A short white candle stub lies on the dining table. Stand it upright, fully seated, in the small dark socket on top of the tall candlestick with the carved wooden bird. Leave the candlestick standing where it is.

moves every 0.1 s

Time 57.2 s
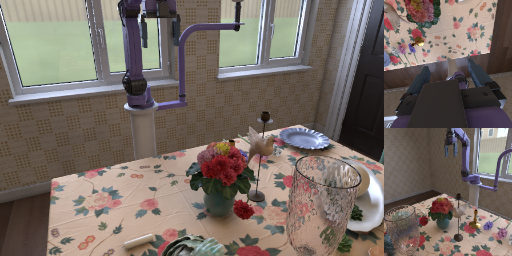C525 R474531463500600500409500458094e440502514

hold
R499506495500501500500
R497515487500504500500
R495525479500509500500
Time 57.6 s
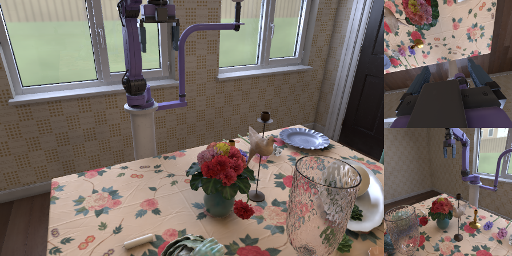C525 R474535459500600500407500462094e440502513

R493534472500514500494
R492538469500517500500
R492539469500518500493
R492539469499519500500
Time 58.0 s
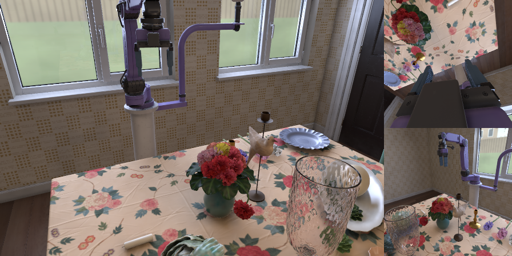C525 R470552446500600501401500487081e441503507

R492540469499519500493
R492541468500518500500
R492542468500518500493
R493542469499518500500
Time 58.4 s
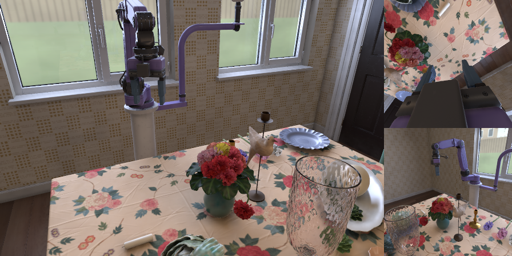C525 R467570432500600501401500515067e444505496

R493542470499518500494
R492542470500518500500
R493543470500517500494
R493544470499517500500
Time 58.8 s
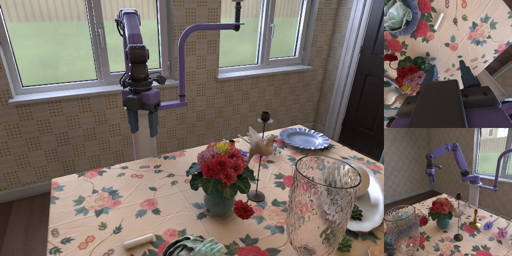C525 R464590419500600501409500541055e446511482

R493543471499517500500
R493544472499517500500
R494545472499517500500
R494545473500517500500
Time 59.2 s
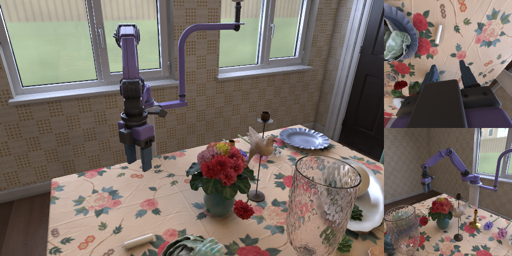C525 R461610406500600500423500564055e448522467

R494545474500516500500
R494546475499516500500
R494547476499516500500
R495548478499516500500
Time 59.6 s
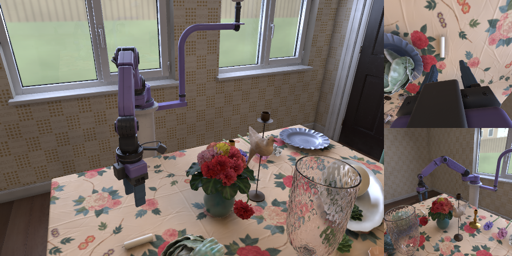C525 R458630395500600501441500581055e448538454

R495549480499516500500
R496546484500513500500
R497540489500509500500
R500531493499506500500
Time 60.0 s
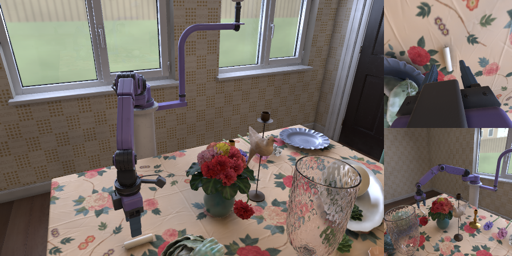C525 R457648390500600501455499590055e449556447

R500522496
R499513498
R499507500
R500503500
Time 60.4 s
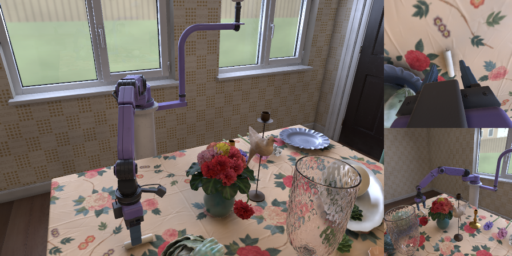C525 R457655389500600500458500591055e449562445

hold
hold
R500501500500500500486
R500505501
R500510502500500500485
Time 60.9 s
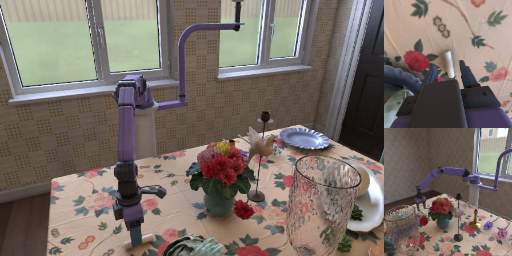C525 R457656389500600500458500591042e449563445

R500515502
R500518500500501500500
R500516500
R501511500
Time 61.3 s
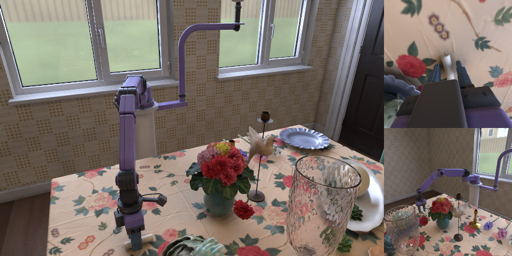C525 R457663389500600500459500591040e449568445

R501506500
R500504500
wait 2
R500500500500500500460
hold
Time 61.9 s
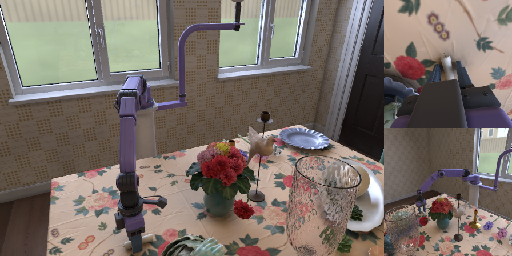C525 R457665389500600500459500591040e449570444

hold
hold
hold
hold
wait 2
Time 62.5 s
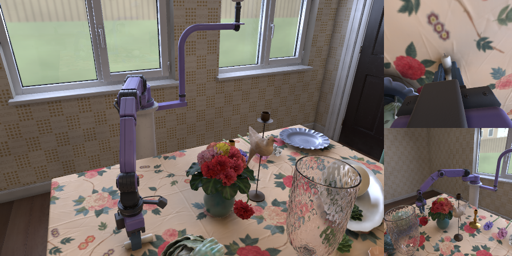C525 R457665389500600500459500591019e449570444

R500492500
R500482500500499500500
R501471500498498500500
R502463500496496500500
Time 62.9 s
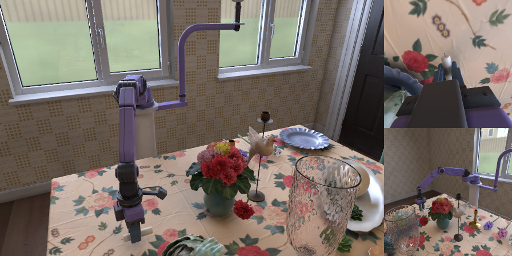C525 R457655389500600498457502590020e449563445

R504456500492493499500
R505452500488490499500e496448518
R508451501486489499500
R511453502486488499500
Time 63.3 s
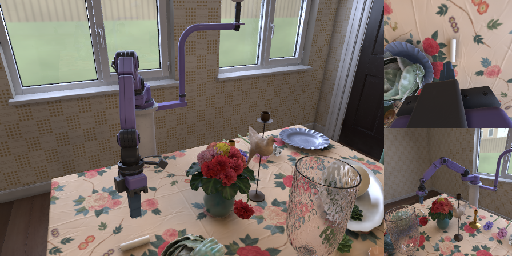C525 R460634389504598479444519580000e448541453

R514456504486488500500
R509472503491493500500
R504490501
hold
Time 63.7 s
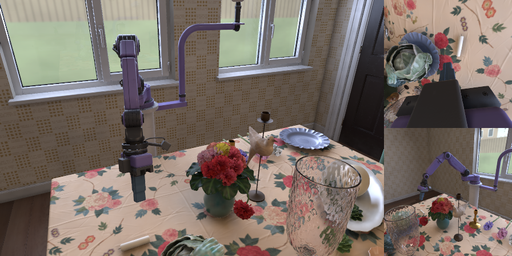C525 R463624390506595469437528573000e448530461

hold
R499502500500500500510
R496510498501502500508
R492520496503505499538
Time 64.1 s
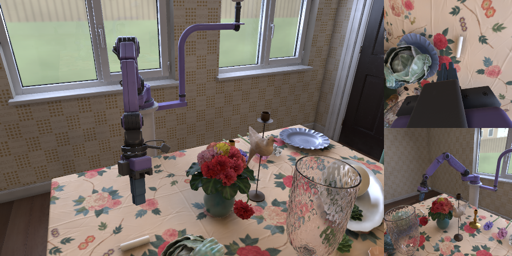C525 R462627390506595470439527574010e448531460

R490528495507508499500
R488533496511510500540
R489536497513510501540
R489535497513510501526
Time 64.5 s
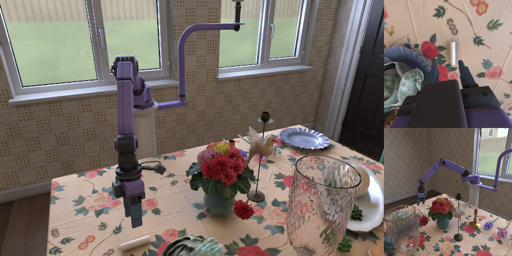C525 R457642388502599486450513586050e448544451

R491531498511508501500
R494527499509507501500
R497521499507505500500
R497514499504503500500
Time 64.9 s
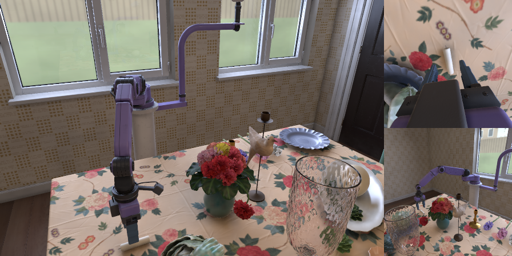C525 R455653387500600499459501591055e447560446

R499509500
R500505500
R500502500500500500500
hold
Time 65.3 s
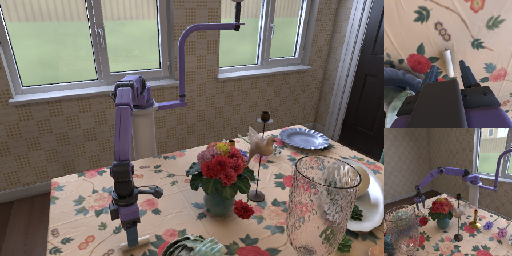C525 R455655387500600500459500591055e447563445

hold
R500505500500500500485
R499510500
R499515500
R500518500
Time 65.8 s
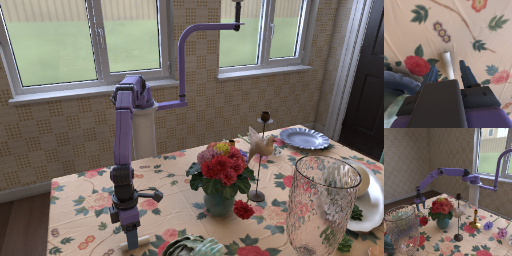C525 R455658388500600500459500591055e447566445

R500516500
R500511500
R500507500
R500504500
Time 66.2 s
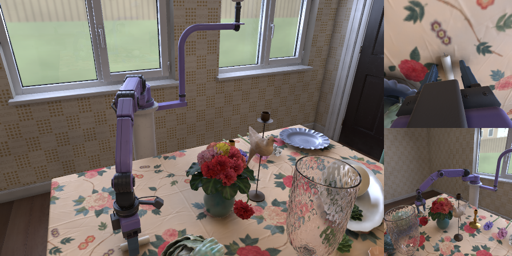C525 R455664388500600500459500591051e447571444

R500502500
hold
hold
R500500500500500500460
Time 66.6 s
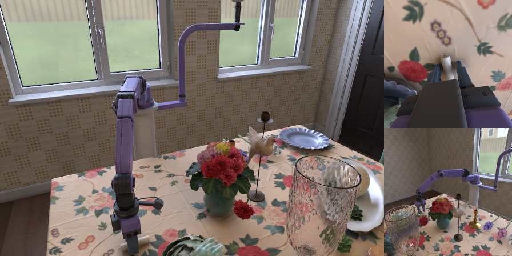C525 R455665388500600500459500591040e447571444

hold
hold
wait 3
R500492500
R500482500
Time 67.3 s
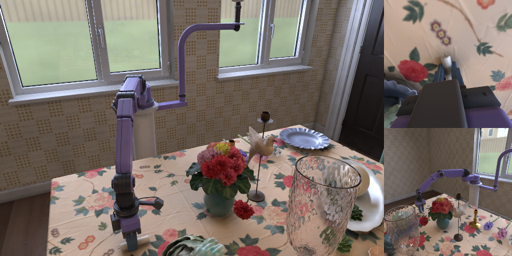C525 R455664388500600500459500591019e447570444

R501471500498498500500
R502463500496496500500
R504455500492493499500
R506451500488490499500
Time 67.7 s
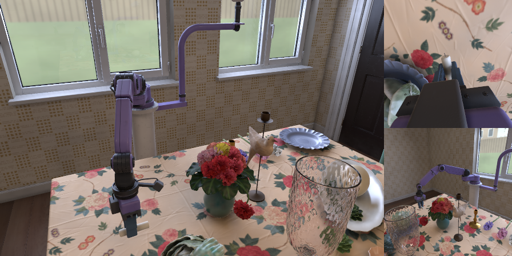C525 R456648387501600493454507588019e447554447

R509450501486489499500
R511452503486488500500
R513454505486488500500
R517456506487488500500
